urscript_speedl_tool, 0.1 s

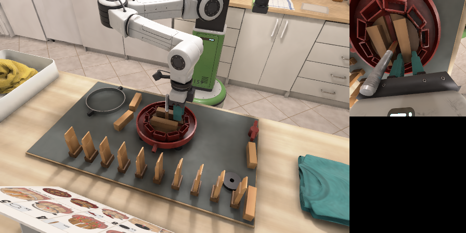R 40 534 574, 0 100 0, 29 0 96, 23. Base. Camera 614, 3 69 72, 100 -5 0

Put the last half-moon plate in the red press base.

speedl(in_tool([0.000, 0.000, 0.000, 0.00, 0.00, 0.00]), a=5)
rq_move(157)
set_base([0.000, 0.000, 0.00])
